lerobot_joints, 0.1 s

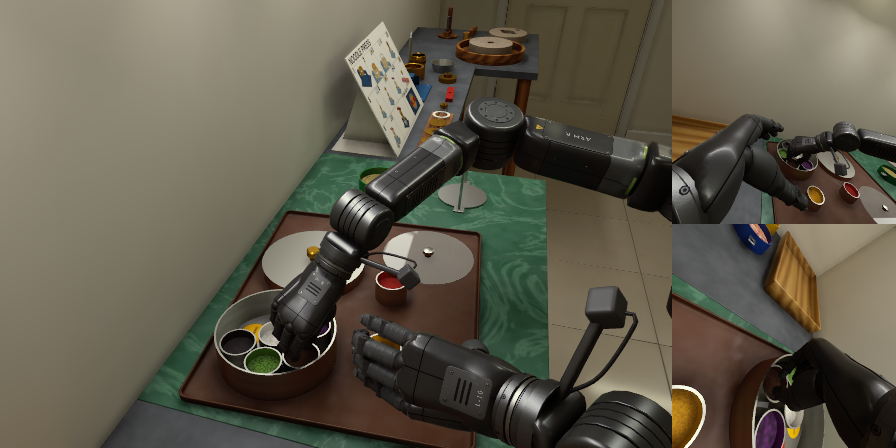R joints 106 22 -106 73 92 -43 -10, 652 -50 64, 23 -15 -96, 53 85 0, 5, tips 15 32 125, 15 60 126, 7 44 74, -10 40 66, -21 39 59. L joints 51 36 -10 120 68 -71 61, 500 122 260, 13 -86 -50, -97 0 -24, 96, tips 15 12 123, 21 -106 124, 4 -106 125, -13 -107 122, -28 -104 102. Torso joints 224. Camera 565 547 676, 4 -84 -54, -100 -5 -1
{"right_j1.pos": 106.1, "right_j2.pos": 22.3, "right_j3.pos": -105.8, "right_j4.pos": 72.9, "right_j5.pos": 92.3, "right_j6.pos": -42.5, "right_j7.pos": -9.9, "right_grip.pos": 5, "right_thumb_x.pos": 14.6, "right_thumb_y.pos": 32.4, "right_thumb_z.pos": 124.7, "right_index_x.pos": 15.4, "right_index_y.pos": 60.5, "right_index_z.pos": 125.6, "right_middle_x.pos": 6.6, "right_middle_y.pos": 43.7, "right_middle_z.pos": 73.8, "right_ring_x.pos": -9.7, "right_ring_y.pos": 39.7, "right_ring_z.pos": 65.7, "right_little_x.pos": -21.1, "right_little_y.pos": 39.1, "right_little_z.pos": 59.2, "left_j1.pos": 51.3, "left_j2.pos": 36.0, "left_j3.pos": -10.1, "left_j4.pos": 120.2, "left_j5.pos": 68.0, "left_j6.pos": -70.6, "left_j7.pos": 61.0, "left_grip.pos": 100, "left_thumb_x.pos": 15.0, "left_thumb_y.pos": 11.9, "left_thumb_z.pos": 123.1, "left_index_x.pos": 21.1, "left_index_y.pos": -105.6, "left_index_z.pos": 124.2, "left_middle_x.pos": 4.0, "left_middle_y.pos": -106.2, "left_middle_z.pos": 125.3, "left_ring_x.pos": -12.6, "left_ring_y.pos": -106.9, "left_ring_z.pos": 121.5, "left_little_x.pos": -28.1, "left_little_y.pos": -104.4, "left_little_z.pos": 102.2, "t1.pos": 223.8}

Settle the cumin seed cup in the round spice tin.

{"right_j1.pos": 105.2, "right_j2.pos": 22.4, "right_j3.pos": -105.9, "right_j4.pos": 73.1, "right_j5.pos": 91.5, "right_j6.pos": -41.4, "right_j7.pos": -9.5, "right_grip.pos": 5, "right_thumb_x.pos": 14.5, "right_thumb_y.pos": 32.3, "right_thumb_z.pos": 124.7, "right_index_x.pos": 15.1, "right_index_y.pos": 60.8, "right_index_z.pos": 125.7, "right_middle_x.pos": 6.6, "right_middle_y.pos": 43.8, "right_middle_z.pos": 73.7, "right_ring_x.pos": -9.8, "right_ring_y.pos": 39.9, "right_ring_z.pos": 65.7, "right_little_x.pos": -20.9, "right_little_y.pos": 39.0, "right_little_z.pos": 59.1, "left_j1.pos": 51.3, "left_j2.pos": 36.0, "left_j3.pos": -10.1, "left_j4.pos": 120.2, "left_j5.pos": 68.0, "left_j6.pos": -70.6, "left_j7.pos": 61.0, "left_grip.pos": 100, "left_thumb_x.pos": 15.0, "left_thumb_y.pos": 11.9, "left_thumb_z.pos": 123.1, "left_index_x.pos": 21.1, "left_index_y.pos": -105.6, "left_index_z.pos": 124.2, "left_middle_x.pos": 4.0, "left_middle_y.pos": -106.2, "left_middle_z.pos": 125.3, "left_ring_x.pos": -12.6, "left_ring_y.pos": -106.9, "left_ring_z.pos": 121.5, "left_little_x.pos": -28.1, "left_little_y.pos": -104.4, "left_little_z.pos": 102.2, "t1.pos": 223.8}
